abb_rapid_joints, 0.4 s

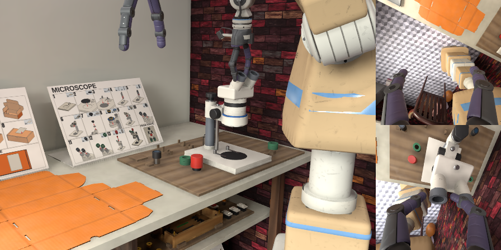R joints 150 33 -123 131 -71 37 -77, 292 -287 325, 1 -14 -99, -28 -95 13, 49, tips 0 -33 146, 0 32 147. L joints 159 24 -136 97 -79 57 -127, 350 291 438, 0 0 -100, 0 -100 0, 126, tips 0 75 146, 0 -74 147. Torso joints 530. Base. Camera 47 904 452, 33 -91 -24, -94 -34 1
T_ROB_R: MoveAbsJ [149.5,33.3,-123.5,130.8,-70.8,36.6,-77.2], vmax, fine, tool0;
T_ROB_R: g_MoveTo 48.9;
T_ROB_R: Set_thumb [0.0,-33.1,145.8];
T_ROB_R: Set_index [0.0,32.4,146.7];
T_ROB_L: MoveAbsJ [159.0,24.1,-135.7,97.1,-78.7,57.2,-127.0], vmax, fine, tool0;
T_ROB_L: g_MoveTo 126.1;
T_ROB_L: Set_thumb [0.0,74.6,146.0];
T_ROB_L: Set_index [0.0,-74.1,146.5];
Set_torso [529.7];
Set_base [0.0,0.0,0.0];

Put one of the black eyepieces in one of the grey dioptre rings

T_ROB_R: MoveAbsJ [151.4,33.2,-122.3,130.6,-71.6,39.3,-77.3], vmax, fine, tool0;
T_ROB_R: g_MoveTo 49.1;
T_ROB_R: Set_thumb [0.0,-34.1,145.9];
T_ROB_R: Set_index [0.0,33.0,146.7];
T_ROB_L: MoveAbsJ [159.0,24.1,-135.7,97.1,-78.7,57.1,-127.0], vmax, fine, tool0;
Set_base [0.1,0.1,0.0];
